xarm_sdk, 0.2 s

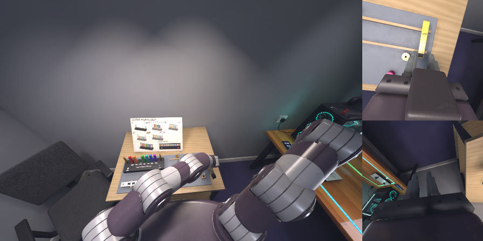R 220 -468 213, 18 -31 -93, 28 92 -26, 22. L 436 -222 72, 42 0 -91, 0 -100 0, 31. Base. Camera 23 -11 931, 72 -6 -70, -9 -100 0
right.set_servo_cartesian([220.4, -467.8, 213.0, -164.6, 14.8, 167.1])
right.set_gripper_position(196)
left.set_servo_cartesian([436.4, -222.0, 72.0, -179.8, -24.6, 0.0])
left.set_gripper_position(277)
base.move(0.0, 0.0, 0.0)

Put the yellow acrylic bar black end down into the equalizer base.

right.set_servo_cartesian([220.6, -465.9, 212.9, -164.6, 14.8, 167.1])
left.set_servo_cartesian([436.6, -220.1, 71.9, -179.7, -24.6, 0.0])
base.move(-0.1, 0.1, 0.0)
